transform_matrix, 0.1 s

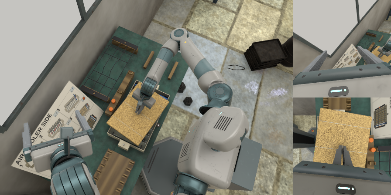R 426 -131 153, 7 30 -95, 98 -21 0, 6. L 576 199 817, 66 -44 -61, -69 -68 -25, 128. Base. Camera 308 267 1460, 8 -36 -93, -92 -39 7
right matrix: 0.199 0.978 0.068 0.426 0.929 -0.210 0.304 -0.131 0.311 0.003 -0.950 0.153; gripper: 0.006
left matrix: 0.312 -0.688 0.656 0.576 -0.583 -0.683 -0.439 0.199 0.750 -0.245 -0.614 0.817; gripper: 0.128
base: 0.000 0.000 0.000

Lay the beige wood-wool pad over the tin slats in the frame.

right matrix: 0.059 0.998 0.023 0.421 0.946 -0.063 0.318 -0.118 0.319 0.002 -0.948 0.121; gripper: 0.000
left matrix: 0.312 -0.688 0.655 0.576 -0.582 -0.683 -0.441 0.199 0.751 -0.244 -0.613 0.818
